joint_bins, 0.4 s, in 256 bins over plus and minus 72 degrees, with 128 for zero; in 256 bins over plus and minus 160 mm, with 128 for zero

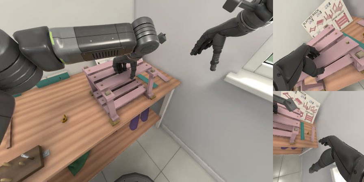R joints 127 68 -78 109 -92 94 -140, 464 -328 1088, 0 0 -100, 100 0 0, 96, tips 15 -12 123, 21 106 124, 4 106 125, -13 107 122, -28 104 102. L joints 120 1 -93 79 72 -101 103, 551 -50 986, 5 1 -100, -88 -48 -4, 44, tips 16 -18 124, 21 -77 125, 5 -77 124, -12 -77 122, -27 -73 109. Torso joints 180. Base. Camera 159 -18 1264, 69 -14 -71, -17 -99 3

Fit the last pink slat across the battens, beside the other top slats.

128 128 128 128 128 128 128 255 128 128 128 128 128 128 128 128 128 128 128 128 128 128 128 130 128 129 129 128 126 128 123 127 151 133 129 114 130 128 119 129 128 124 129 128 126 128 128 128 128 128
